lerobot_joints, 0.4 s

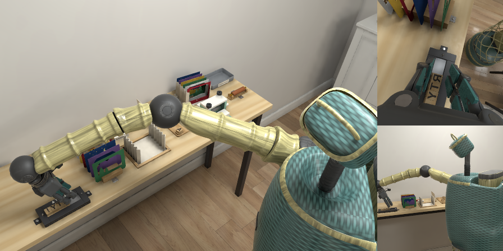R joints 109 -3 47 49 129 98 165, 889 26 69, -27 -35 -90, -80 60 1, 37. Torso joints 505. Base. Camera 327 723 1179, 13 -72 -68, -97 -23 6
{"j1.pos": 108.7, "j2.pos": -3.5, "j3.pos": 46.9, "j4.pos": 49.4, "j5.pos": 128.6, "j6.pos": 98.1, "j7.pos": 165.4, "grip.pos": 33, "t1.pos": 504.8, "forward.pos": 0.0, "left.pos": 0.0, "turn_left.pos": 0.0}

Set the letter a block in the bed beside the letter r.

{"j1.pos": 116.3, "j2.pos": 1.0, "j3.pos": 47.9, "j4.pos": 58.2, "j5.pos": 127.3, "j6.pos": 99.3, "j7.pos": 161.2, "grip.pos": 33, "t1.pos": 504.8, "forward.pos": 0.0, "left.pos": 0.0, "turn_left.pos": 0.0}
